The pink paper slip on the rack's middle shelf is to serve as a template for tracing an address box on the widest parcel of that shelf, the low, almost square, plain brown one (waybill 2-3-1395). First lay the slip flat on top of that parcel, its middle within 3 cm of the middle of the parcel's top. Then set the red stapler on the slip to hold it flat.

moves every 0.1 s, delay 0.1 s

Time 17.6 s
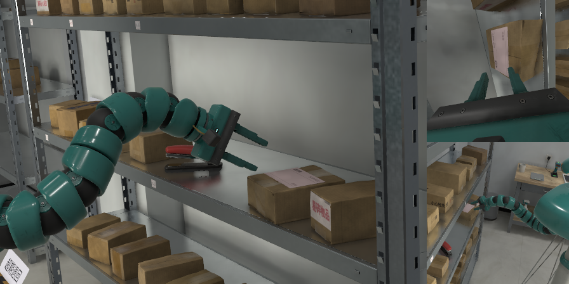C514 R511595600580554527457582463045e430589546

R479497538485489494500
R480499540485489494515
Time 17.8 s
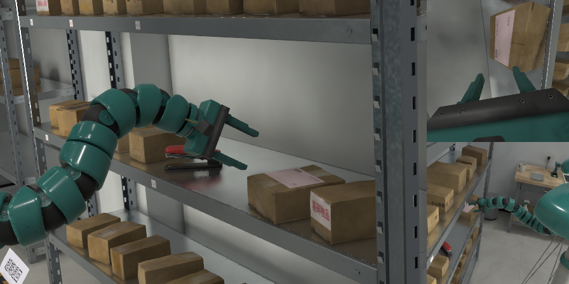C514 R508594606580554528462580454063e429588548

R480500540486489494500
R479500540486489494516
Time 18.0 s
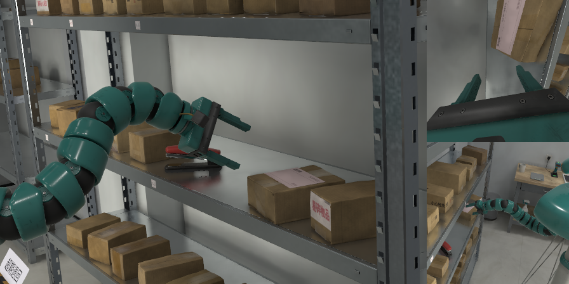C514 R504594615580554528469576442078e428588555

R480502540485490494500
R480503541485490494516
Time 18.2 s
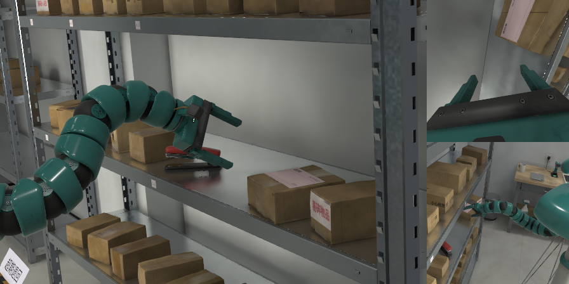C514 R500594623579553529477570433094e425588562

R479502542485489494500
R478502543486489494500
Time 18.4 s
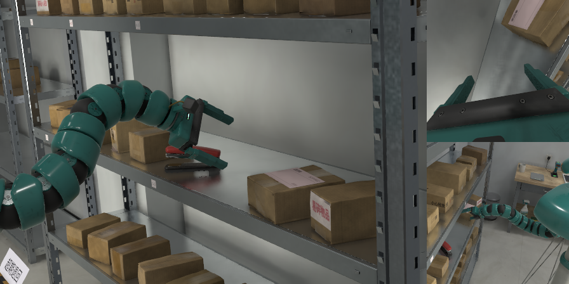C514 R496595632579553529485563424110e422588570

R478504543486489494500
R477504543485489494500
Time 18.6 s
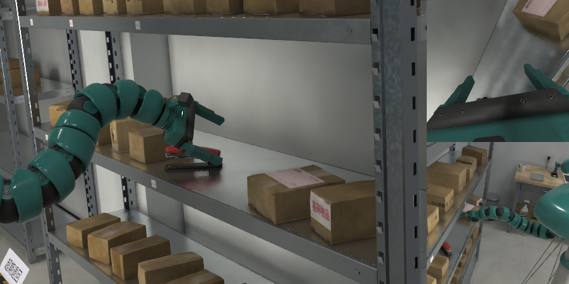C514 R492596641579553530494555417110e418588578

R477505543485490494500
R477505544486490494500
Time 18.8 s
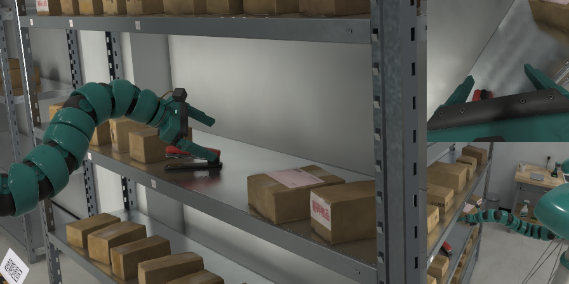C514 R487598653579554530505543410110e410587591

R477505545486490494500
R477505545486489494500
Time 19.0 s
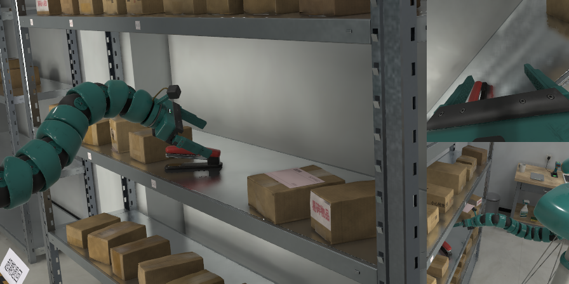C514 R483599662579554531513533407110e404586600

R477507545485489494500
R477507544486490493500
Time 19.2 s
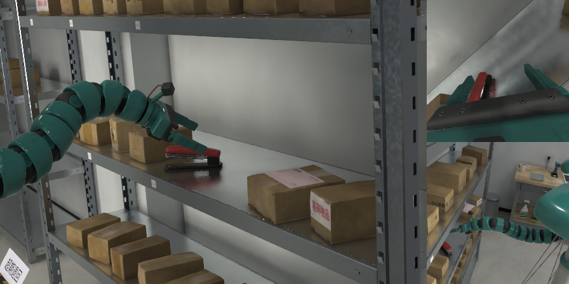C514 R480600669578554531520525405110e401585605

R477507542487490494500
R479506538488491495500
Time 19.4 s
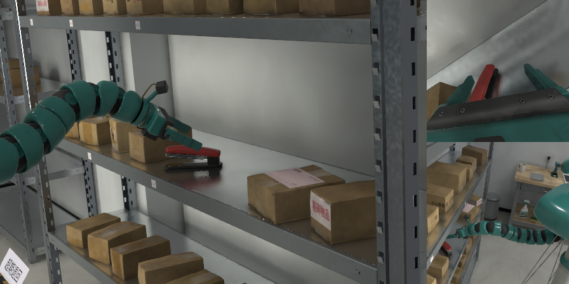C514 R474603681578554531530511405110e392581618

R485502529491493496500
R489502520494495497500
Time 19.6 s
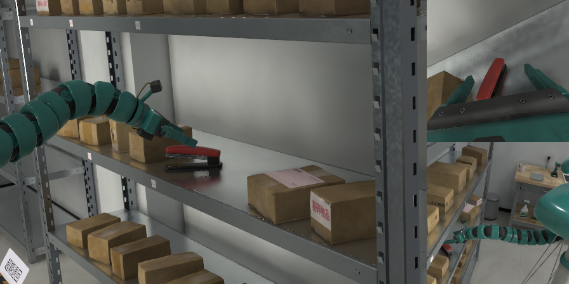C514 R471603688578554531535503406110e388577624

R495500509497497498500
R499498503
